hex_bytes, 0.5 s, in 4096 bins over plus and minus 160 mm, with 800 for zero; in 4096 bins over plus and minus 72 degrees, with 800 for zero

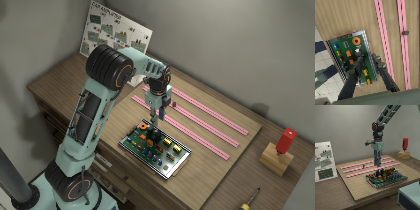R -1 1047 796, -1 100 -1, 64 1 77, 32. Base. Camera 1170, 0 77 64, 100 0 0

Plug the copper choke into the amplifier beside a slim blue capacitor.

96EDDD8E48047FF801C3B800800800
